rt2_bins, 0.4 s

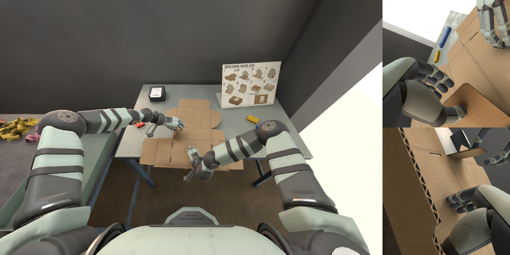R 435 -3 791, 27 -1 -96, 89 39 25, 81, tips 13 -9 102, 18 89 104, 3 90 105, -11 90 102. L 570 80 880, 23 -25 -94, 1 97 -26, 31, tips 13 -18 105, 18 -61 105, 4 -62 105, -11 -60 102. Base. Head 0 52. Camera 127 3 1463, 61 0 -79, 0 -100 0

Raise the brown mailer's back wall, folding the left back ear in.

0 128 128 128 128 128 128 31 128 128 128 128 128 128 128 128 128 128 128 128 130 141 122 175 145 129 217 128 122 127 128 133 128 128 131 128 128 128 128 128 128 128 128 128
